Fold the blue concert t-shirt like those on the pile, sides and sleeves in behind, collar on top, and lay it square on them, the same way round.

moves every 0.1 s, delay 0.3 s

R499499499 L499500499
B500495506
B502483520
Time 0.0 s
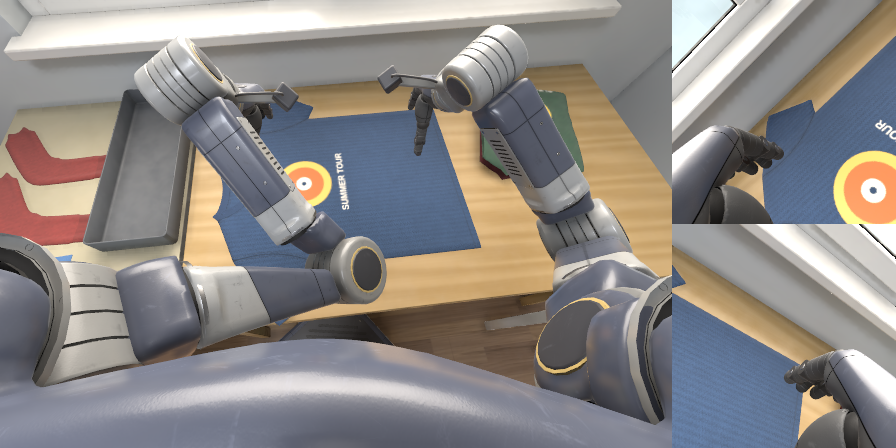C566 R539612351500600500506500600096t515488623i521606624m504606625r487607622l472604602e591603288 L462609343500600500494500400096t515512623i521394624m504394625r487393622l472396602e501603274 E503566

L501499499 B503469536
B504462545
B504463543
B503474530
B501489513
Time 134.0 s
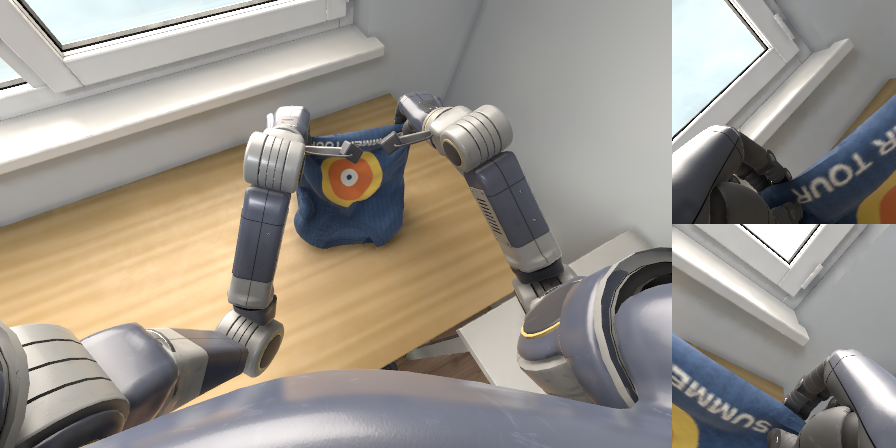C562 R532613362493594534482466592003t515542622i516561625m504559625r487554622l472555609e586619275 L481613354499594534502534406001t518457623i521438627m503443626r487450622l473447610e461630261 E495562

R496518519 L495518519498500500500
R496518519498500499500 L496518519498500499500
R496518519497500499500 L496518518498500499500
R496517519 L495518518497500500500
R496517518498500500500 L495517519497500500500
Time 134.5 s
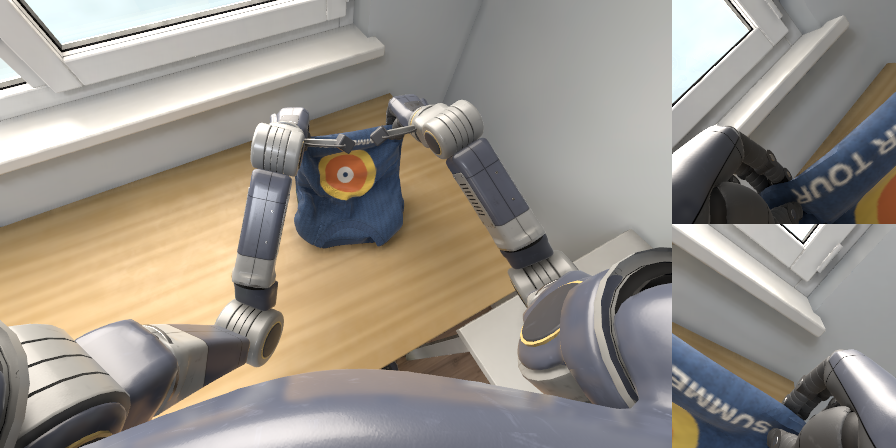C562 R531624373494596529482470594003t515542622i516561625m504559625r487554622l472555609e585618280 L480624365499596529502529404001t518457623i521438627m503443626r487450622l473447610e461629264 E495562

R496517518497501499500 L496516519498500500500
R496517519497501499500 L496517518498500500500
R496516518498500499500 L496517518498500500500
R496516518498500500500e496491515 L496516518497500500500
R496515518498500500500 L495515517497500500500t503467481
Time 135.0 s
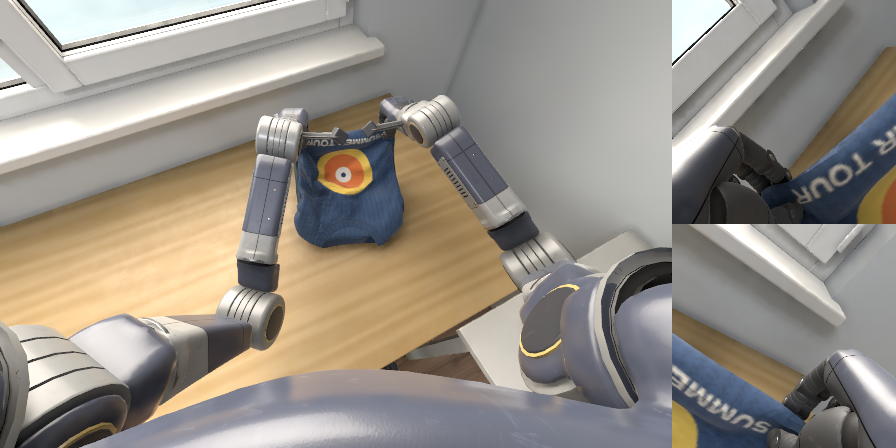C562 R528635385496597523481477596003t515542623i516561625m504559625r487554622l472555609e582614288 L478635376499597524502524403001t518457623i521438627m503443626r487450622l473447610e462626270 E495562

R497514518498500499500 L496515517498500500500
R496514517498500499500 L496515517498500500500
R496514516497500500500 L496514517498500500500
R496513516497501500500 L496513517498499500500
R496513516498501499500 L496513516497500500500
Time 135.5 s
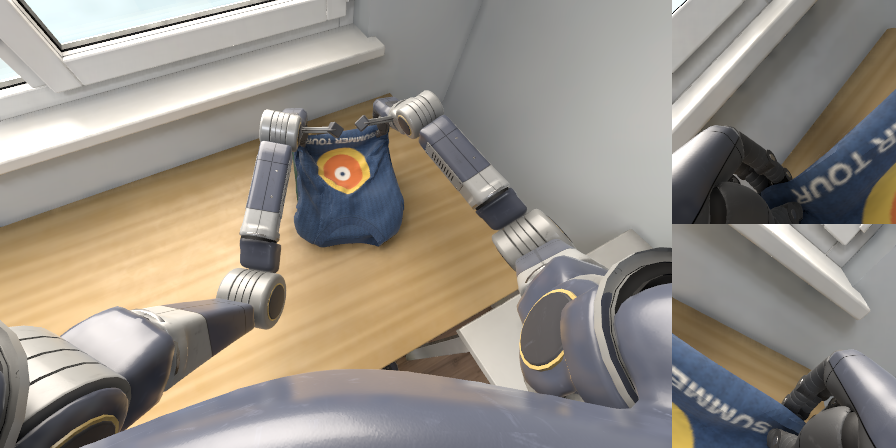C562 R527643394497598518481481596003t515542623i516561625m504559625r487554622l472555609e579611295 L476644386499598519502519402001t518457623i521438627m503443626r487450622l473447610e463623276 E495562

R497512516498500499500 L496512515497500499500
R497511515 L496511515498500499500
R497510514498500500500 L496510514498500500500
R497510513498500499500 L497509513498500500500
R497508513498500499500 L497509513498500500500
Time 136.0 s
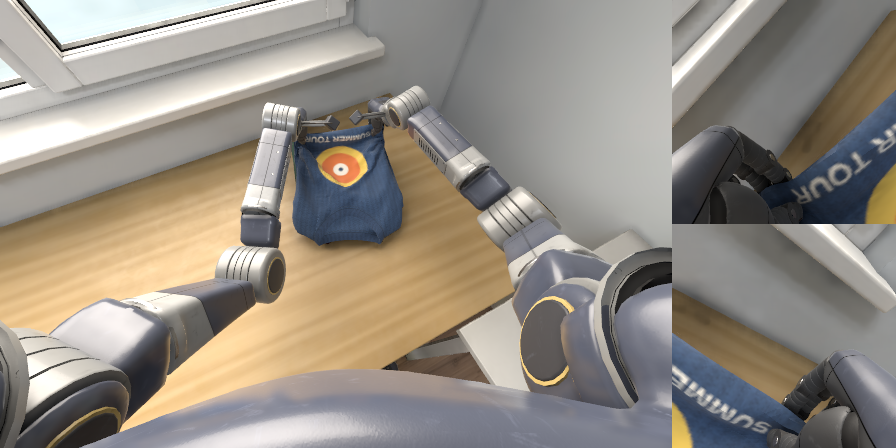C562 R525651403497599513481487597003t515542623i516560625m504559625r487554622l472555609e573606302 L474651395500599513502513401001t518457623i521438627m503443626r487450622l473447610e463617285 E495562

R497508512498500500500 L497508512498500500500
R497507511498501500500 L497507511498500500500
R498506510498501499500 L497506510
R498505509 L498505509499500500500
R499503505 L498503505
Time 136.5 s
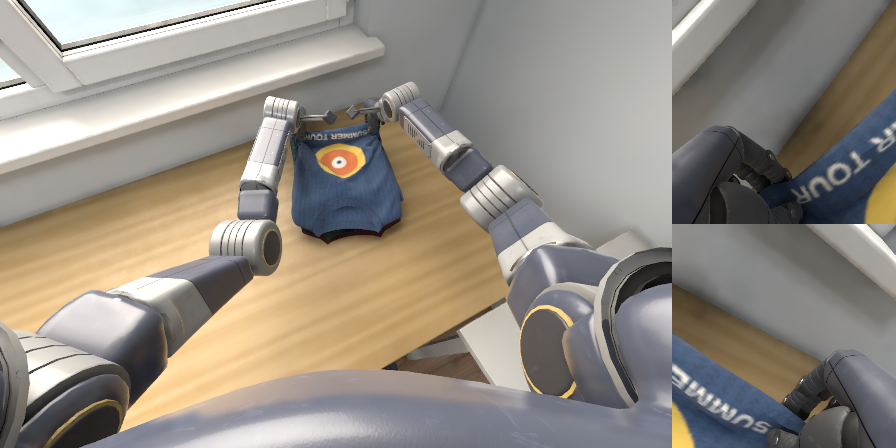C562 R524657411498600509481491598003t515542623i516560625m504559625r487554622l472555609e565601309 L473657403500600509502509400001t518457623i521438627m503443626r487450622l473447610e462610293 E495562

R499501500500500500500
R500499498
hold
hold
hold
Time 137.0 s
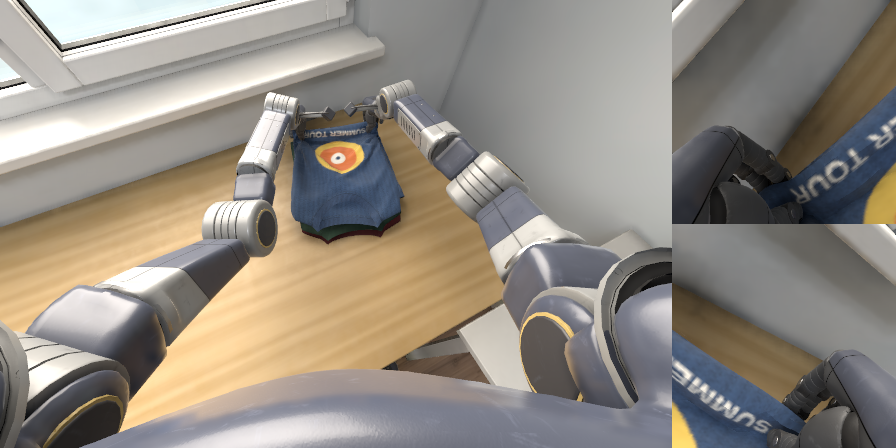C562 R523659414499600507481493598003t515542623i516560625m504559625r487554622l472555609e559597313 L472659406500600507502507400001t518457623i521438627m503443626r487450622l473447610e460604299 E495562

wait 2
R500500499 L499501498
R499502499 L499502498
R499503499 L499503499
R499503498 L498504499
R499503498 L498504499
R499503499t504529485i504478492m500490496 L498503498t503468482
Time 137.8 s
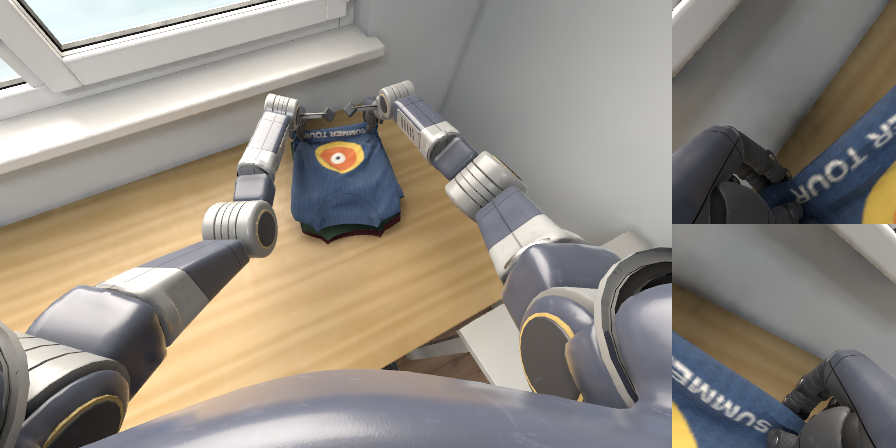C562 R523660415499600507481493598003t515542623i516560625m504559625r487554622l472555609e558597313 L472660406500600507502507400001t518457623i521438627m503442626r487450622l473447610e460604299 E495562

R499502499t503523489i504481494m500491497 L499503498t501476488i499522491m501510495r500499500l500499500
R499501499t502521490i502483494m500492497 L499503499t499494497i499512496m501504498r500494500l500495500
Rt499515493i498486495m500494497r501500500l500501500 Lt497507501i499505498m501500499r500492500
R500500500t498502499i499495498m500499499r501504500l500505500 L499501499t497509501i499503498m501499499r500492500l500495499
R500500500501500500500t498493501i500500499m500502499r500507500l499508500 Lt496511502i499501498m501497499r500494500l500494500
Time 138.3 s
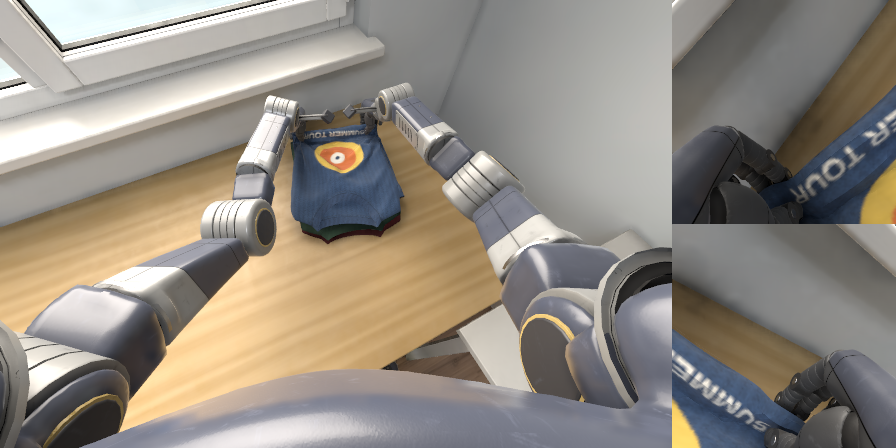C562 R523661415499600507481493598003t518541623i522560626m504559626r487554622l472555609e557597314 L472661407500600508502508400001t518457623i522438627m503442626r487449622l473447610e460603299 E495562

Rt498492501i499501499r500507500l500506500 L499500499t497510501i499499499m501497499r500495500l500493500
Rt497489501i499505499m500505499r500507500l500507500 L500499499501500500500t498510501i499496499m500494499r500495500l500492500
R500499499t498490501m500505500 L500498500t499509500i500495500r500495500l500494500
R499499500t498487501i500507500m500506501r500506500l500507500 L500499499501500500500t499509500i500494500m500495500r500495500l500494500
R499498500501500500500t498489500 L499498500t500509500i501495501m500496501r500495500l500495500
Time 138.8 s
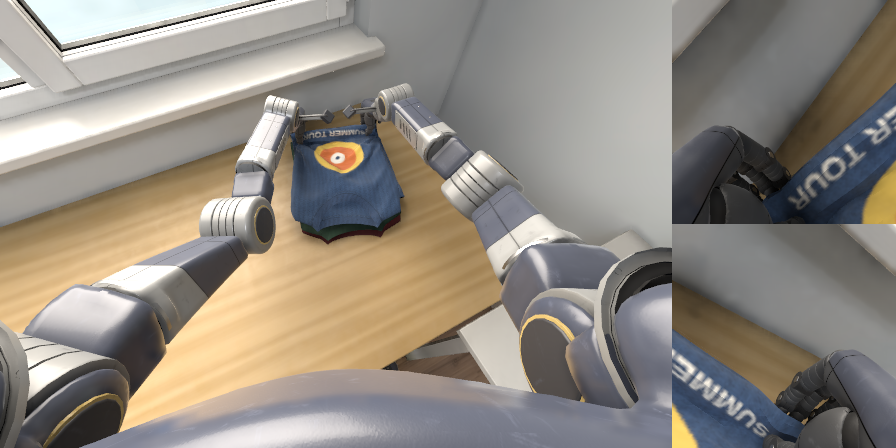C562 R523661415499600508481492598011t516535624i521561625m504561625r487561622l472562609e557597313 L472661407500600507502507400016t515469624i520439625m505438625r487438622l473437609e460603300 E495562

Rt498487500i501505500m500505500r500506500l500507500 L499499500t500509500i501495501m500496501r500495500l500494500
R500499499501500500500 L499499500501500500500t500508499i500495500m500495500r500494500l500494500
Rt500490500i500505501m500506500r500506500l500506500 L499499499t501507499i500495500m500495500r500495500l500495500
R500499499t500491500i500505501m500506500r500506500l500505500 L499499499501500500500t501506499i500496500m500495500r500495500l500496500
R500499499t500491499i500505500m500505500r500506500l501505500 Lt501506500i500496500m500495500r500495500l500496500
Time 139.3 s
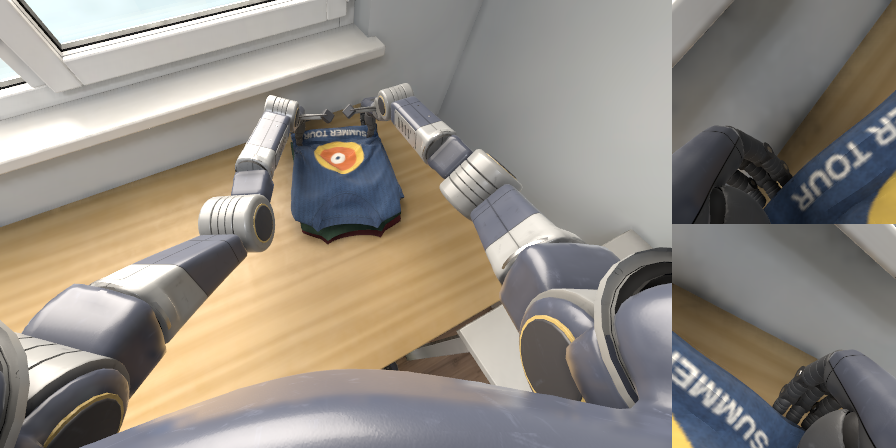C562 R523661416499600509481491598034t514520624i521569625m504569625r487569622l472571609e556596314 L472661408500600509502509400036t514481624i521430626m504431625r487430622l473428609e460602300 E495562

R499499499501500500500t500492500i500505500m500505500r500505500l501505500 L500499499t500506500i500495500m500495500r500494500l500495500
Rt500494500l500504500 L500499499m500496500l500496500
R500499499t501494500i500504500m500504500r500504500l500504500 L499499499501500500500t500504500i500496500m500496500r500496500l500496500
Rt501496500 L499499499i500497500
Rt500497500 Lt501501501
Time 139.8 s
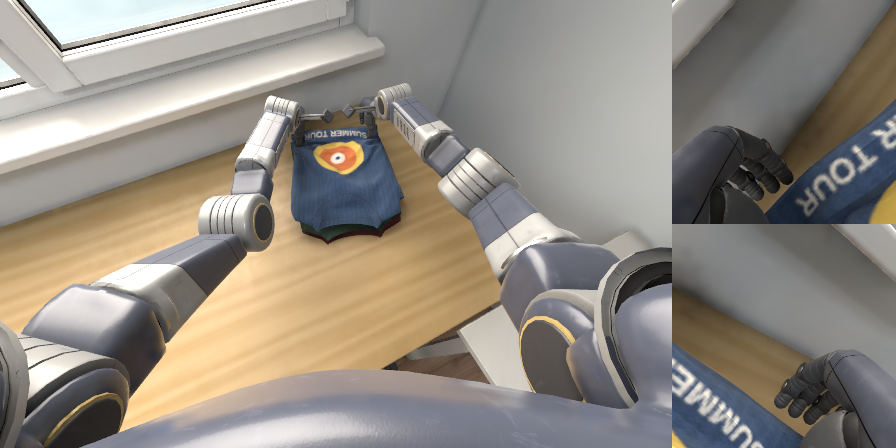C562 R523661417498600510481490598051t514510624i521577626m504577625r487578622l473579610e555596314 L472661409500600510502510400051t515489623i521423625m504423625r487422622l473421609e459602300 E495562

Rt500499500i500501500 Lt501500501
Rt500500501 Lt500499501
Rt500501501 Lt500498501
Rt500502501 L500499498t500498500
Rt500502500 Lt500498500
Rt500502500 Lt500498500
Rt500502500 Lt500498500
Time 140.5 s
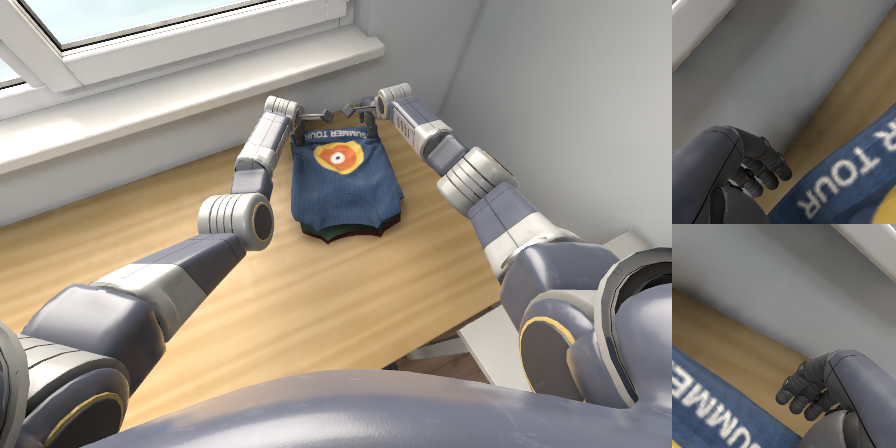C562 R523661417498600510481490598055t515510625i521580626m504580625r487581622l473583610e554596314 L471661409500599510502510401054t515489625i521420625m504420625r487419622l472418609e459602301 E495562

Rt499503500 Lt500498500
Lt500498500
Lt500498500
Rt500503500 Lt500498500
hold
Lt500498500
hold
Rt500502499
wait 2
Lt500499499
hold
Rt500500501
hold
Rt499499501
hold
Lt500500501
hold
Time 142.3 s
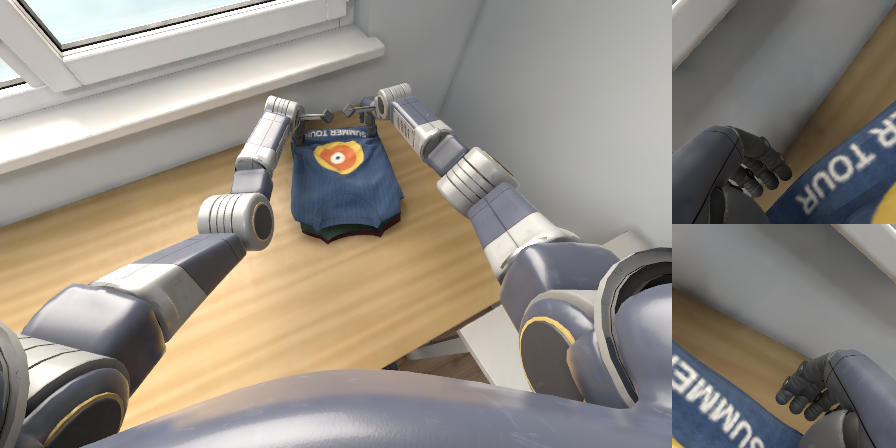C562 R523661417498600510481490598051t515514625i521580626m504580625r487581622l473583610e554596314 L472661409500599510502510401051t515486624i521420625m504420625r487419622l472418609e459602301 E495562

hold
Rt500499499
R500499498502500501500 L499498498502500500500
R500496498506500501500 L499496498505500500500
R501494497509500502500t500499500 L500495497509500500500
R500493497510500502500e516510491 L500493497511500500500
R500493497510500502500 L499493497510500501500
R499493497510500502500 L499493498510500501500
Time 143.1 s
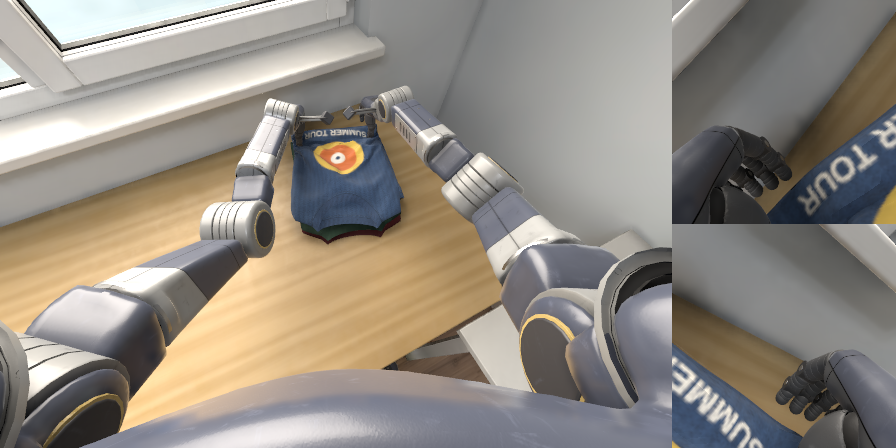C562 R523660417497599515481485597052t515513624i521580626m504580625r487581622l473583610e557598313 L472660409500599515502515401052t515487625i521420625m504420625r487419622l472418609e460604299 E495562

R499494497510500502500t500501500 L499494498511500500500
R499493498511499502500 L499494498511500500500
R500494498510499502500 L499494498510500500500
R500496499508500502500 L499495499508500500500
R499497500507501502500 L499497500507500500500
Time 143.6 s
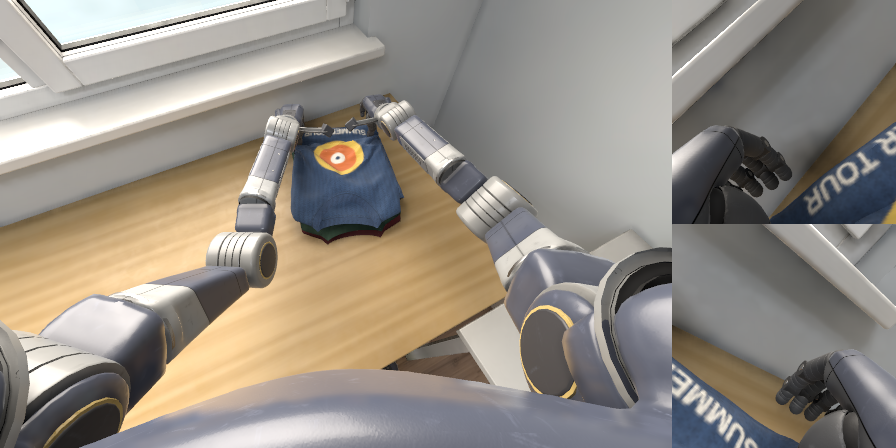C562 R522657417494594534482466592052t515513624i521580626m504580625r487581622l473583610e565605307 L471657409499594535502535406052t515486625i521420625m504420625r487419622l472418609e459614290 E495562

R499498501507500501500 L499498502507500500500
R499498501507500501500 L499498501507500500500
R499497501507500501500 L498498500507500500500
R499497500507500501500 L498497500507499500500
R500497501507500502500 L498497501507499500500
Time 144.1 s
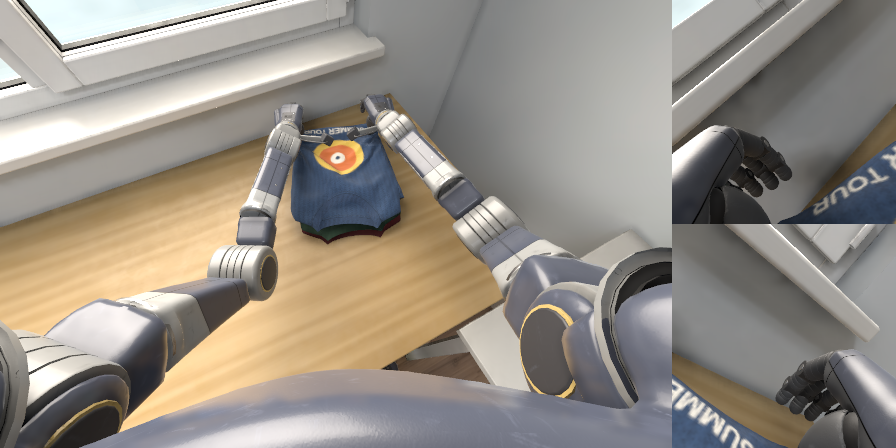C562 R523655419491588548483452586052t515513624i521580626m504580625r487581622l473583610e564611301 L471655410499587548502548413051t515486625i521420625m504420625r487419622l472418609e460618285 E495562

R500499501506500501500 L499498501506500500500
R500501502504500501500 L499500501504500500500
R499502502 L499502502
R499503503502500500500 L499503502501500501500
R500503503 L498502503502500501500e488499507
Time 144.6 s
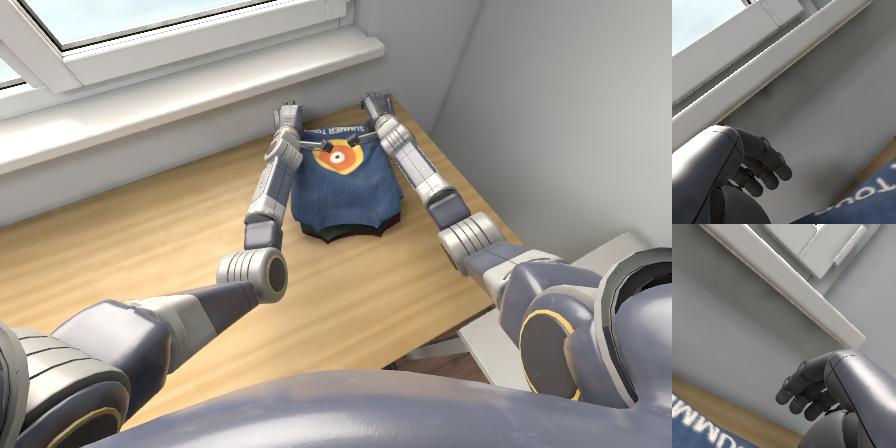C562 R522654420489581557484442580052t515513624i521580626m504580625r487581622l473583610e558617297 L471654412499581559502559419051t515486625i521420625m504420625r487419622l472418609e463618284 E495562

R499503502501500500500 L498502503502500500500
R499502503 L498502503t500501500
R500503503501500500500 L499503502501500500500
R500503502 L498502501502500500500
R500502500501500500500 L498501500t500500499
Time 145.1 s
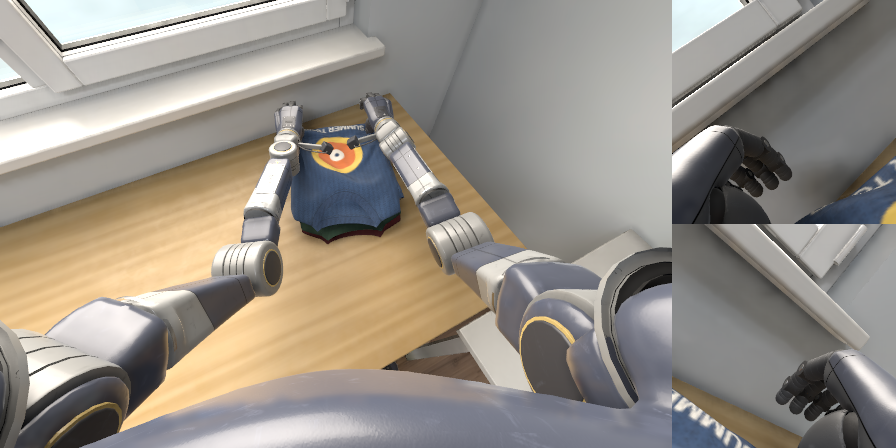C562 R522657422488580559485440578052t515513624i521580626m504580625r487581622l473583610e552617298 L471657414498580560502560420052t515486625i521420625m504420625r487419622l472418609e462616286 E495562

Rt500499501
hold
hold
Rt500498500
Lt499501501
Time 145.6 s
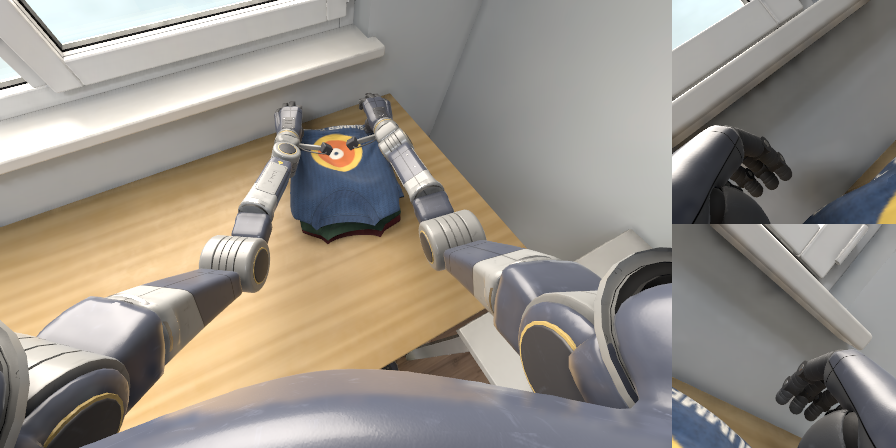C562 R521658424488579560484438577051t515515625i521580626m504580625r487581622l473583610e548616299 L470658416498579562502562421052t516486624i521420625m504420625r487419622l472418609e456616289 E495562

Rt500497500
hold
hold
Rt500497500
Lt499501500
hold
Rt501497500
Lt498501500
Rt501496500
hold
hold
Lt499501500
Rt500497500
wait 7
Rt500496501
hold
Lt500501500
hold
hold
hold
Rt500497500
hold
hold
Rt500497499 Lt499502500
hold
hold
hold
Lt499501500
hold
hold
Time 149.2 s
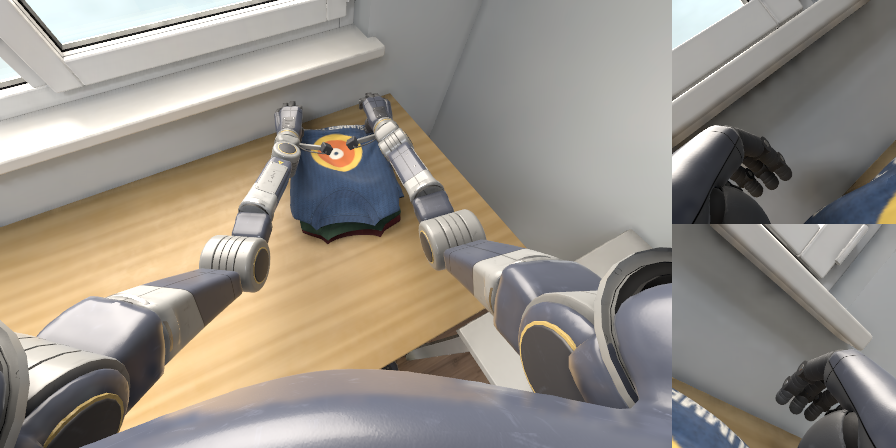C562 R521657424488579560484438577052t515513624i521580626m504580625r487581622l473583610e548616299 L470658416499579562502562421052t515487624i521420625m504420625r487419622l472418609e456616289 E495562

hold
Rt500496501
hold
hold
hold
Rt500497500
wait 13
R502494496 L500493496
R502489494 L501487493
R502488493t501497500 L501486492500500500500t499501500
R501487493t500499500 L500487492t500499500e521499493
R501488494t500502500 L499488493e513499495
R501489493 L497488492
R501489490499500500500e518499497 L499488490499500501500
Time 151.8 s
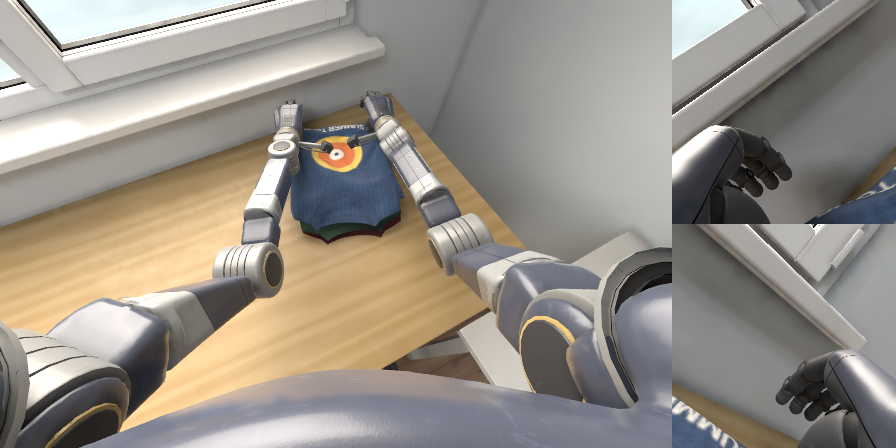C562 R522654422488579560484439577054t515511625i521580626m504580625r487581622l473583610e553617297 L471654414499579561502561421053t514488624i521420625m504420625r487419622l472418609e464617285 E495562

R501488487498500499500e521499497 L501489487498500500500
R502487485498500499500t500501500e520499496 L503487485498500499500
R502486484498500500500e519499495 L503486483498500500500
R504487484497500500500 L501487483497500500500
R505490485496500499500 L499490484496500499500
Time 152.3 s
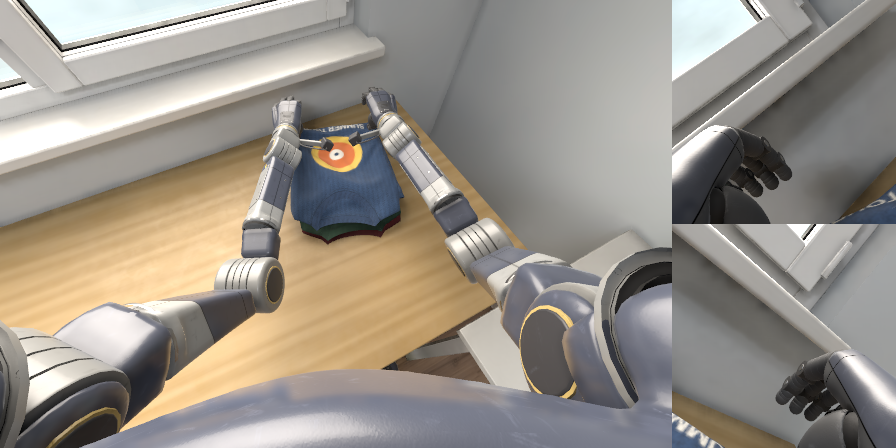C562 R523648418489580559484440578053t515512625i521580626m504580625r487581622l473583610e562618294 L471648410498580560502560420052t514487624i521420625m504420625r487419622l472418609e462621280 E495562

R506490484495500499500 L497490483495500499500
R508489482494499499500 L496489480494499500500
R509487480494499498500 L497487477494499500500
R510486478494500498500 L498487475494500499500
R511487475493500499500 L496487473493500499500
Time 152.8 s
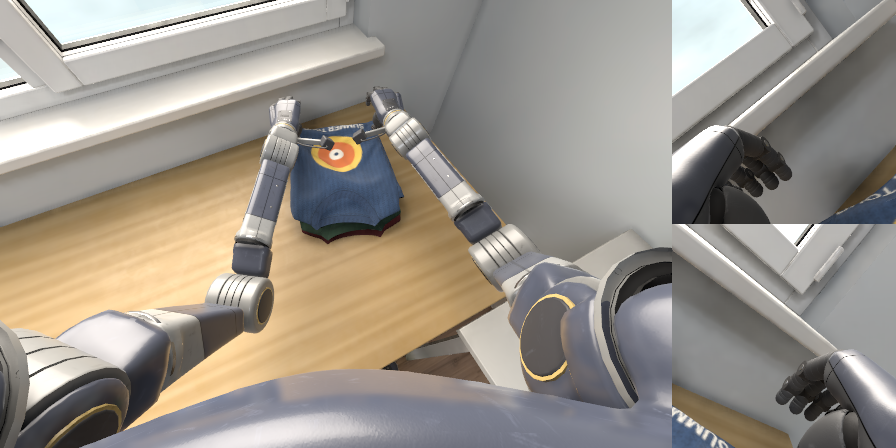C562 R525642409490584554484445582052t515513625i521580626m504580625r487581622l473583610e572617291 L471642401499584555502555416052t514487624i521420625m504420625r487419622l472418609e457625274 E495562

R512487473492499499500e520494493 L495487472492499500500
R512486473492499498500e520492493 L495487470492499500500
R513486472492500498500 L495486469492499499500
R514486471492500498500 L495486467491499499500
R514486470491499498500 L495487466491499500500
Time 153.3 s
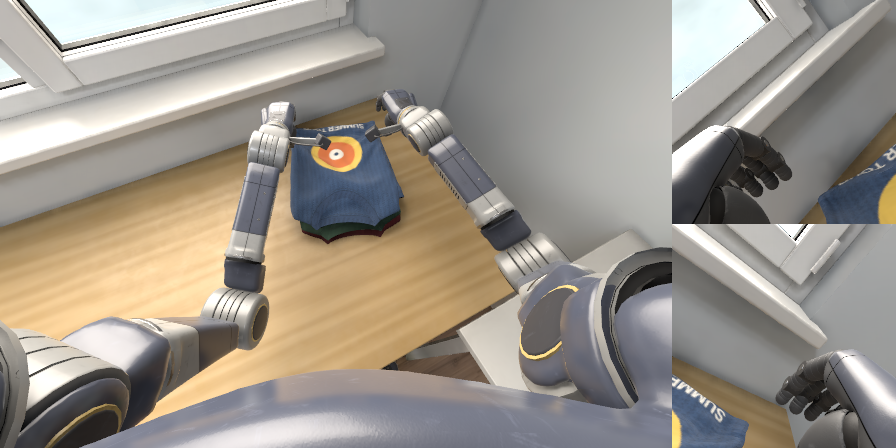C562 R531636396491590543482456588052t515513625i521580626m504580625r487581622l473583610e583616286 L469636387499590544504544410052t514487624i521420625m504420625r487419622l472418609e455628269 E495562

R514487469491499498500 L495488466491499500500
R515487469491500498500e515493492 L495488466491499500500
R515488470492500498500e515493493 L495488466491499499500
R515489470492500498500e513494492 L495489466491499499500
R515490470492500498500e512494492 L494490467492499500500
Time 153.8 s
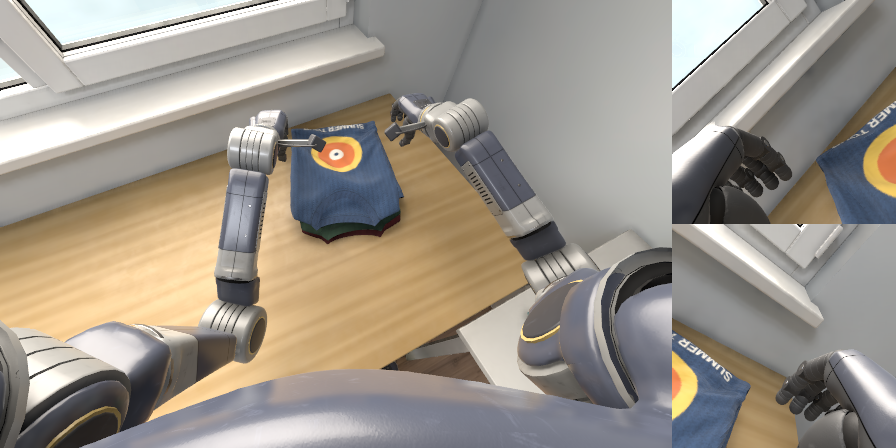C562 R540629378494596527480473594052t515513625i521580626m504580625r487581622l473583610e592613279 L466628366499596528506528404052t514487624i521420625m504420625r487419622l472418609e454630264 E495562

R514490471492500498500 L494491468492499500500
R514491472492500498500 L494492469492499499500
R513491474493500499500 L495492471493499499500
R512493476494499499500 L495493473493499500500
R511494477494499499500 L496494474494500500500
